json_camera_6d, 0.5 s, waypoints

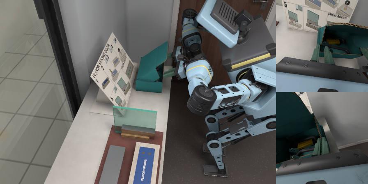R 158 -223 1489, -92 13 38, 22 -63 75, 2. L 157 -97 1311, -80 26 54, 26 -67 70, 16. Base. Camera 972, 0 -72 -69
{"right": {"position": [0.158, -0.223, 1.489], "rotation": [-0.331, -0.770, -0.546, 0.224, -0.626, 0.747], "gripper": 0.002}, "left": {"position": [0.157, -0.097, 1.311], "rotation": [-0.541, -0.698, -0.469, 0.256, -0.668, 0.699], "gripper": 0.016}, "base": [0.000, 0.000, 0.000]}

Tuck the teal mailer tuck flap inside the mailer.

{"right": {"position": [0.158, -0.223, 1.489], "rotation": [-0.327, -0.773, -0.544, 0.229, -0.623, 0.748], "gripper": 0.000}, "left": {"position": [0.189, -0.148, 1.263], "rotation": [-0.509, -0.835, -0.211, 0.584, -0.515, 0.628], "gripper": 0.016}, "base": [0.000, 0.000, 0.000]}
